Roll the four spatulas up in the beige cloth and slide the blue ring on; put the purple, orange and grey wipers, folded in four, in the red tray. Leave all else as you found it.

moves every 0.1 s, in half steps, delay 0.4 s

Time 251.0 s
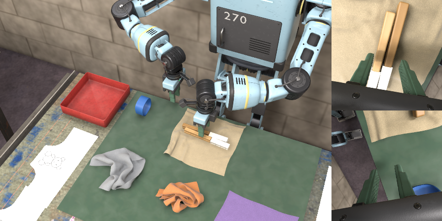C549 R504814537500600500456500410030e454752597 L531819500500600500544500590046e608763505

R532514486 L560502518501500499496
R528518488 L556514522
R525520491 L553526525501500499497
R525520491 L555528526
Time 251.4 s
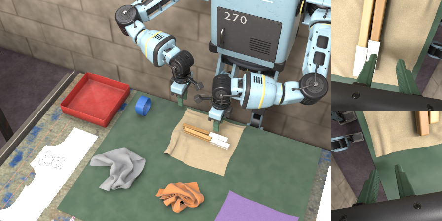C549 R511816534500600500456500410030e458755591 L545817503499600499544501590035e622765501

R524520489 L542522523e538506500
R527520489 L519510509
R518516492
hold
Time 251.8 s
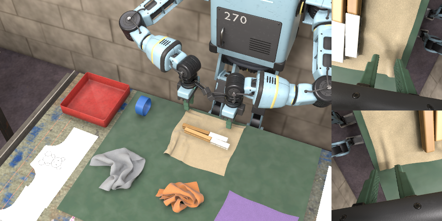C549 R518820531500600500456500410030e462758586 L558821508500600500544500590028e634768500

hold
hold
hold
R501500499
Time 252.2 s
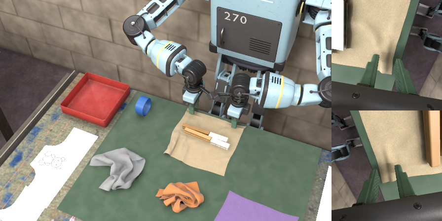C549 R522824529500600500456500410030e466761582 L562823510500600500544500590028e639769500

L500502500
R499508499 L501508499
R497516497 L503516494
R497520497 L503520491
R498518496 L501518493
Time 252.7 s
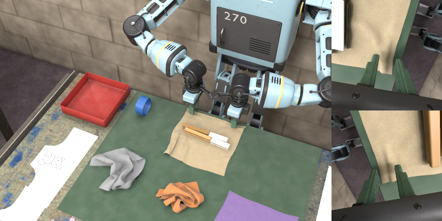C549 R522824529500600500456500410030e466761582 L562823510500600500544500590028e639769500

R498514496 L501514496
R499510499 L501508499
R500508500 L500506500
R500508500 L499508501
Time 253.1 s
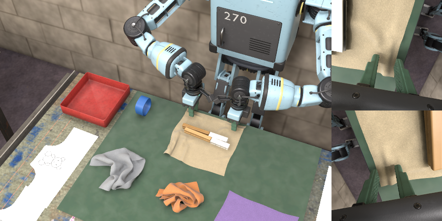C549 R522826529500600500456500410030e466762583 L562826509500600500544500590028e639769500

R500504500500500500497
hold
hold
hold
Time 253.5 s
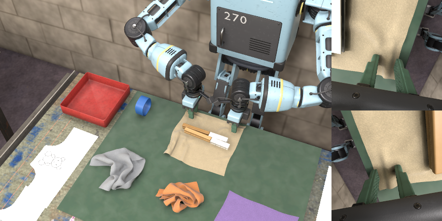C549 R522829528500600500456500410030e467763583 L562828508500600500544500590028e640770501

hold
R499504499500500500497 L499506499500500500495
R499504499500500500492 L499506499500500500490
R497504497 L497506497
R498504496500500500497 L498506496501500499497
R497504494 L497506494
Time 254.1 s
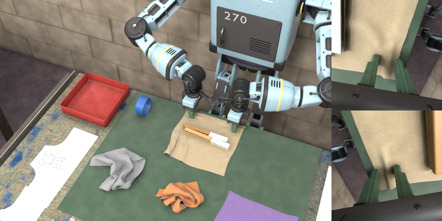C549 R522829528500600500456500410027e467763583 L562828508500600500543500590028e639770501

R497504494500500500497 L497506494500500500497
R497504494
R496504496500500500497 L498506496500500500497
R494504495 L498506493
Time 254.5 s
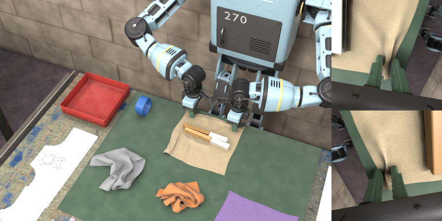C549 R522829528500600500457500410016e467763582 L562828508500600500543500590015e639770501

R496504493500500500497 L498506493500500500497
L498506493
R497504494500500500495 L497506494
L497506494
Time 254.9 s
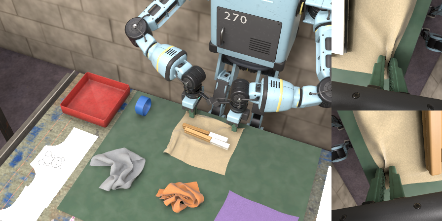C549 R521829527500600500457500410010e467763582 L562828508500600500544500590009e639770501

R497504494 L497506494
hold
R497504497 L498506496
hold
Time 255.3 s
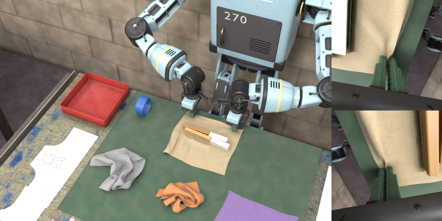C549 R521829526500600500457500410002e468763582 L561828507500600500544500590006e639770501

hold
hold
hold
hold
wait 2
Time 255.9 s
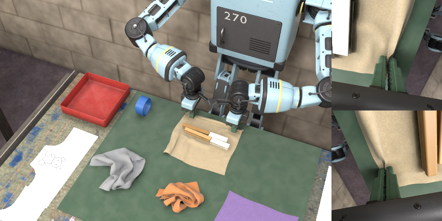C549 R521829526500600500457500410002e468763581 L561828506500600500544500590006e638770501

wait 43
R497498497 L500498497
R496490496 L498492496
R497484494e496486496 L497486494500500500490
R498484496e497484494 L497484497
R498484496504500498500 L498484496504500498500
R497482492506500497500 L497482492506500497500
R495482490506500497500 L494482489506500497500
R494482489507500496500 L493482488506500497500
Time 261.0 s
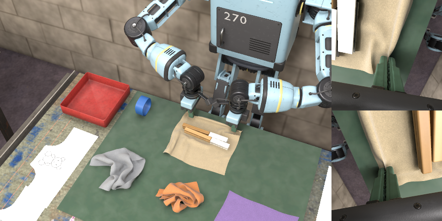C549 R520827525500600500457500410002e467761581 L561826505500600500543500590002e638769500

R492482485510500495500 L494482486510500495500
R492480482511500494500 L492480482511500494500
R491478480511500494500 L489480479511500494500
R489478479513500495500 L489480479511500494500
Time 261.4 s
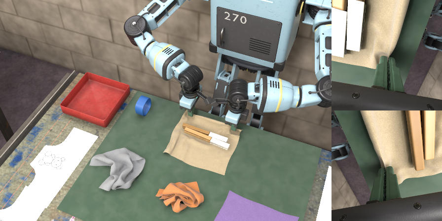C549 R519823523502600504457504410002e467759580 L560822503502600504544496590002e637767499

R489486476514500494500 L489484476514500494500
R488492475514500494500 L486488474514500494500
R488492472512500493500 L486492471514500494500
R486492471512500493500 L486494471512500493500
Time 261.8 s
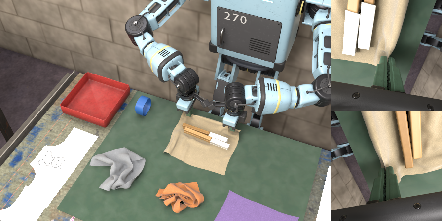C549 R517818519506599512457513411002e469757576 L558818499506599512543487589002e633764498

R486498474514500494500 L488498475512500493500
R489504479514500494500 L489504479514500494500
R491508480514500494500 L489506479514498494500
R491506480514500494500 L491504480512498493500
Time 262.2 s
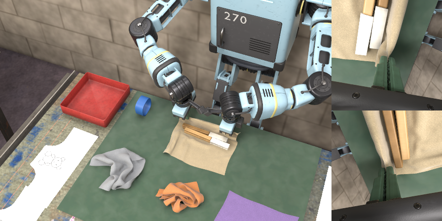C549 R514815513511597522458525413002e473755571 L555815493511597523542475587002e626762498

L494504489507500496500
hold
R500500500500500500500
hold
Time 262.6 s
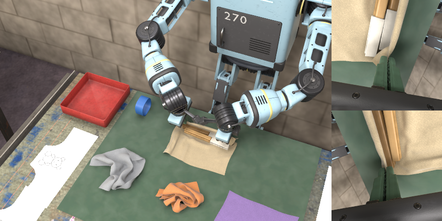C549 R512816508516593533460537416002e481755565 L553816489516593533540463584002e617760500

R500502500
hold
L500500500
hold
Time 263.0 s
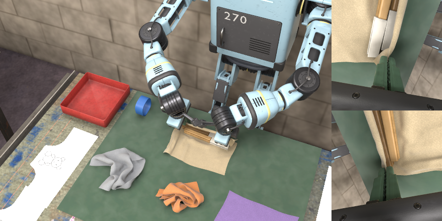C549 R512816507517592535460539417002e483755563 L552816488517592535540461583002e613759501

L501500501
hold
hold
hold
R497506494506500497500 L496506493506500497500
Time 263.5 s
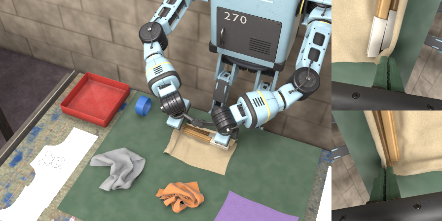C549 R512816507517592535460539417002e483755563 L552816488517592535540461583002e613759501

R494512489510500495500 L493510488510500495500
R492514485510500495500 L492512485510500495500
R492514485510500495500 L492512485510500495500
R494512489508500497500 L493512488510500495500
R496512493507498498500 L497510492507500496500
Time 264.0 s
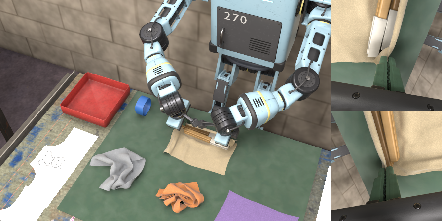C549 R511817507518591536460541418002e485755562 L552816487518591536540460582002e611759502

R497510494506498497500 L498506493
R498506496504500498500 L498504496501500499500
hold
L500500500
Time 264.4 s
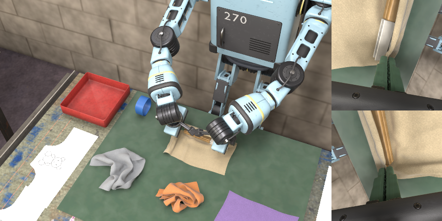C549 R510820504522588543462548421002e496755556 L550819484521587544538451579002e598756507

hold
hold
R500500500501500499500
R500500500501500499514 L500500500500500500514e508502494
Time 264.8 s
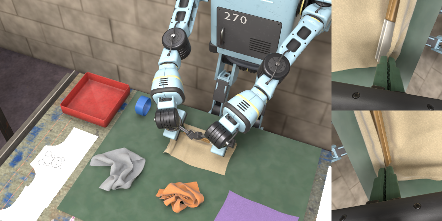C549 R509821503522586546463551423002e505754552 L550820484522586546537449578002e589753513

R501498501499500501507 L500500500499500501507
R501498501497500503506 L501498501499500501507
R500498503496500502500 L502496504496500502500
R501496501496500502510 L502496504496500502504
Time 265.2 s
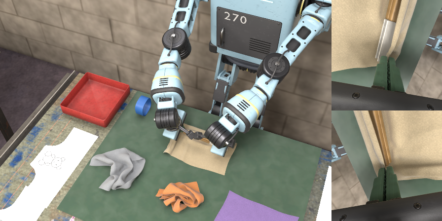C549 R509821503523586546463551423002e507754552 L550820484522586546537449578002e589753513

R499490499493500504500 L503492500494500503500
R498482496490500505504 L497484497490500505504
R496480496487500505500 L498482496489500506500
R498480496487500505500 L498480496488500507500
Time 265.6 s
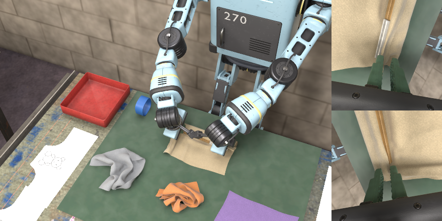C549 R509821503522587545462550422014e500755554 L550820484521587544538451579013e597755508

R497474494486500506500e460482517 L498474493485500508500
R497466492483500509504 L497468492483500509504
R497462492480502509500 L496464493483500509500
R497462492480500509500 L496462493482500508500e533480482
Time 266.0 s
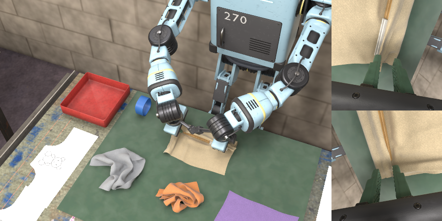C549 R509818503518591538461542418023e491754558 L550817483518591537539458582021e605756503

R494462492482500508500 L495462490480500509500
R495464490482500508500 L495464490483500509500
R497478494489500506500 L497478494490500505500
L499494499496500502503
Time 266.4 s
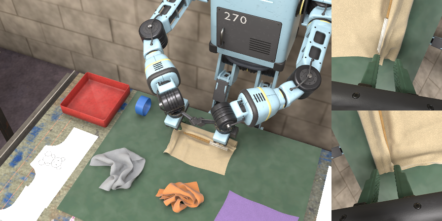C549 R509811501512596526458529414027e482750562 L549810482512596525542472586025e614755499

hold
hold
hold
hold
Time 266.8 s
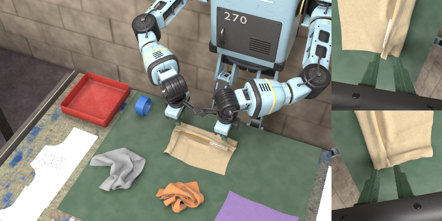C549 R508803499507599514457515411027e477746565 L548802480507599513543485589025e619751496

R500498500 L500498500
R499496499 L500496500
Re487506496 Le504510487
R500498500e479514494 L500498500e506518479
R500502503500500500500e474522492 Le506526476
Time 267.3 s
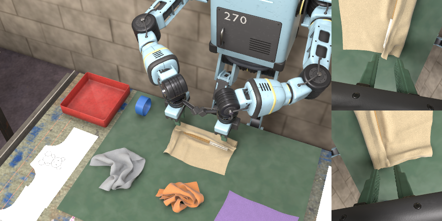C549 R508804499507599514457516411027e477746564 L548803480507599513543486589028e619751496

Re474518492 L498488496e505522474
R500494500e476526488 Le503528473
R500498500e477530487 L500498500e501534473
Re480528487 Le499532475
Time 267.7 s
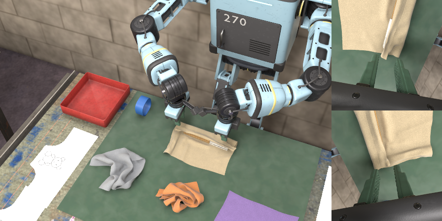C549 R508804500507599515457516411027e475748564 L549803480507599514543485589028e619754494

Re483530486 L499496499e498532476
Re485534486 Le495534479
R500498500e487532488 L500498500e495534482
R500500500e490528488 Le494532483
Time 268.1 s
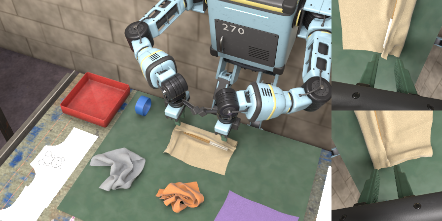C549 R507803499507599514457515411027e469754561 L549802480506599513543485589028e620760488

Re493528488 L500502500e494530486
Re495524490 Le494524489
R500500500e497522492 Le494520492
R500502500e498518493 L500502500e496518493
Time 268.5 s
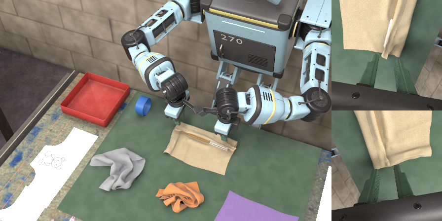C549 R507803499507599513457515411027e466761559 L548802480506599513543486589028e619768484

Re498514493 Le496514496
R500502500 L500502500
R500504500e500506497 Le499504499
R500502500
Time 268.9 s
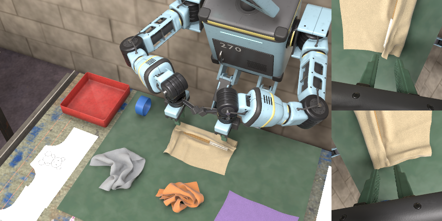C549 R507803499507599513457515411027e464767556 L549802480506599513543486589028e618773481

hold
hold
hold
R493524475494500503500e501490496 L488524478493500504500e506490497
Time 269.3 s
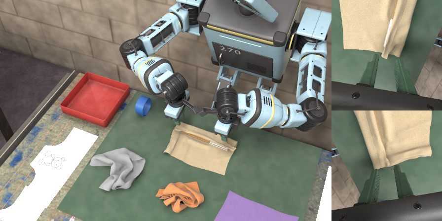C549 R507803499507599513457515411027e464769556 L549802480506599513543486589028e617775480

R486544451488500507500e507490493 L476546456486500506497e508478494
R483552443483500509500e510504490 L474554446485500508500e504476496
R483550443482500508500 L474550446483500509500e501488499
R484546455489500506500 L480546457489500506500e496504502
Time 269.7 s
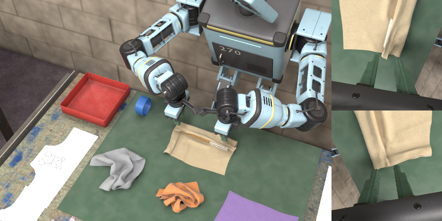C549 R507803499507599513457515411027e464769556 L549802480506599513543485589028e617775480

R488542466 L483544468
R489542471 L486542474
R489538473 L488536475499500501500
R492524485 L494524483
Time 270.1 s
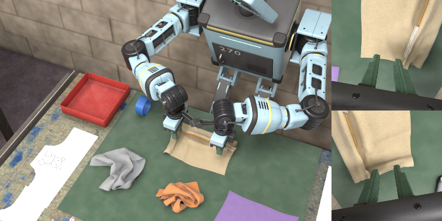C549 R505812489502600504457505410027e466769554 L544811471502600504543496590025e618771479

hold
hold
hold
R503510497 L499510499
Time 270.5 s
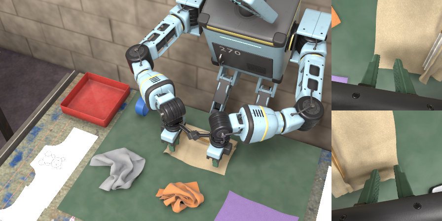C549 R501822481500600501457501410027e470772551 L540821463500600500544500590025e615774480

R504518496 L497518497
R504522496 L499522499
R504522496 L499520499
R503518497 L499516499
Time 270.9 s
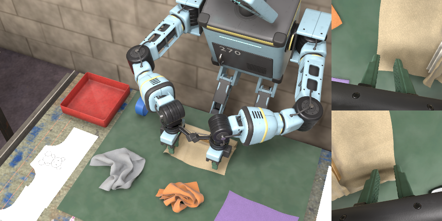C549 R501823480500600501457501410027e470773551 L540822462500600500544500590025e615775481

R500510500 L500512500
R500508500 L500510500
R500508500 L501508499
hold
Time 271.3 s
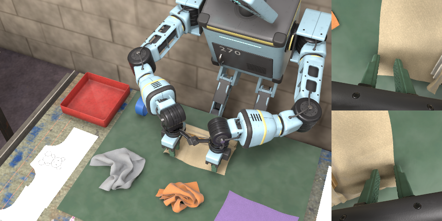C549 R502827479500600501457501410027e471775550 L539827462500600500544500590025e614777481

R500506500
hold
hold
R501506501500500500495 L501508501501500499496
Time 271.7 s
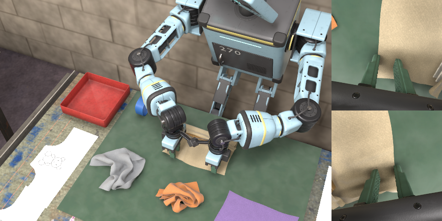C549 R502829479500600501457500410027e472776550 L539828462500600500544500590025e614778481

R501506501500500500490 L501508501501500499492
R500506503501500499500
R502506504501500499497 L503508503501500499497
R502506504 L503508506
R502506504501500499497 L503508506501500499496
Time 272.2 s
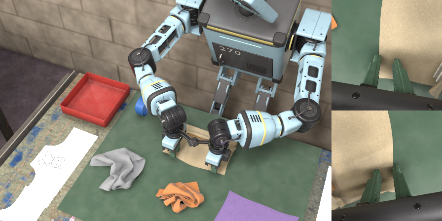C549 R502829479499600500457500410022e471776550 L539828462500600500544500590022e614778481

R502506504
R502506504501500499497 L503508503501500499497
R502506504 L504508504
R502506504501500501497 L504508504501500499497
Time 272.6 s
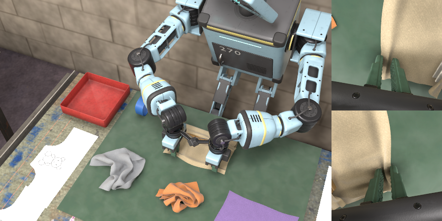C549 R502829480500600500457500410011e471776551 L539828462500600500544500590011e614778481

R502506504 L504508504
R502506504501500499500 L503508503
L502508504
R502506504 L503508506
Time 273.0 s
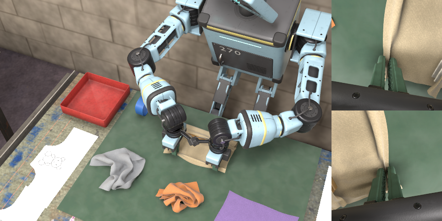C549 R503829480500600500457500410002e471776551 L540828462500600500544500590002e615778481

hold
hold
hold
hold
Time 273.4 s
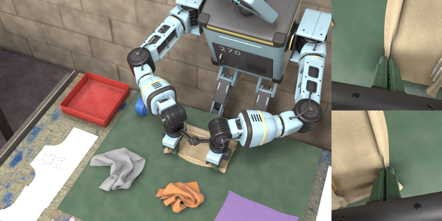C549 R503829481500600500457500410002e470776551 L540828463500600500543500590002e615778481

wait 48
R500498503 L503500503
R502490504 L503492503
R503484503 L501484501
R503480503 L500480503
R503476508497500503500 L503476508499500501500
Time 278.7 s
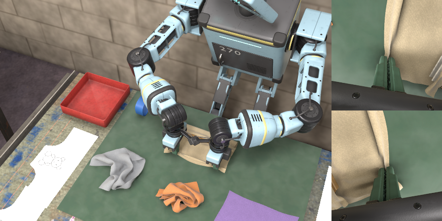C549 R503829481500600500457500410002e470776551 L540828463500600500544500590002e615778481

R505472513494500503500 L507474512494500503500
R508472515494500503500 L508472515494500503500
R509472517494500503500 L509472517494500503500e517484494
R509470522493500504500e482482513 L512470522492500503500
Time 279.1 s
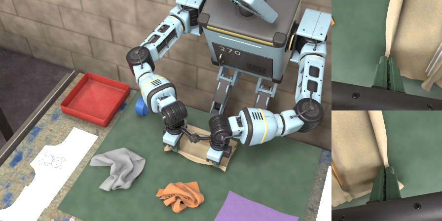C549 R503825482500600500457500410002e470775551 L540825464500600500544500590002e616777481

R512468528492500503500e478480518 L514468529490500505500
R517468532490500505500 L514468532490500505500
R515470533490500505500 L515470531490500505500
R517478535490500505500 L518478533490500505500
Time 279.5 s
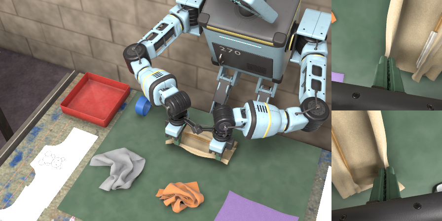C549 R505819485497600495457494410002e467773553 L542818467497600495543506590002e619774479

R517486535490500505500 L518486536492500503500
R518490536492500506500 L517490538492500503500
R517492538493500504500 L518492536490500505500
R517500535490500505500 L517500535490500505500
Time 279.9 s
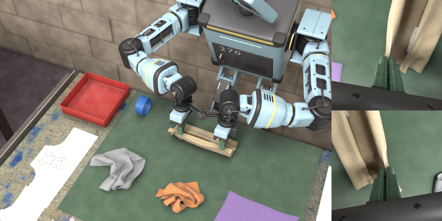C549 R508812493494599487457486411002e462769557 L546811474493599487543515589002e625772478

R515508531490500505500 L515508531490500505500
R512512528490500505500 L515510528490500505500
R514512526490500505500 L514510526492500503500
R512514525493500504500 L512516525492500503500
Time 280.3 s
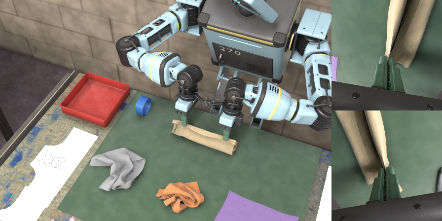C549 R512810501490597480458477412002e459769560 L550809483490597479542523588002e629771478

R511518521493500504500 L511520521493500504500
R509522520493500504500 L509522520493500504500
R508522518493500504500 L509520517492500503500e506506500
R505512510 L506512511
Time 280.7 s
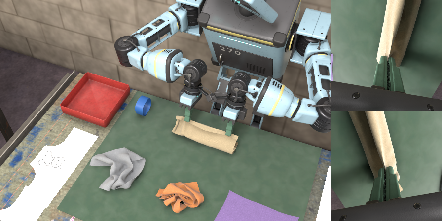C549 R515812507487595472459469414002e458770563 L553811489487595472541531586002e631773478

hold
hold
hold
hold
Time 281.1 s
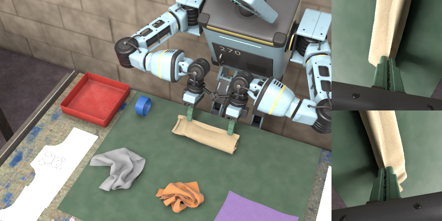C549 R517816511484593468460464416002e457773563 L554816493484593467540537584002e633776478

R503506506496500502500 L502506504497500503500
R506512514493500502500 L503512508494500503500
R506512517494500503500 L506512511494500503500
R506512514494500503500e500500500 L505510510494500503500
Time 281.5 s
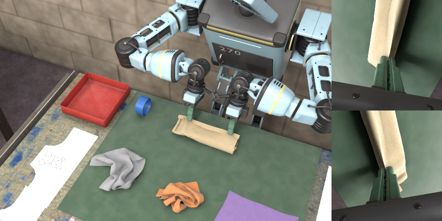C549 R517817511484593467460463416002e457773563 L555816493484593467540537584002e633776478

R506510511496500502500 L504510507496500502500
R505508510496500502500 L503510506496500502500
R503508508 L502508507
R503508508499500501500 L502508507497500500500
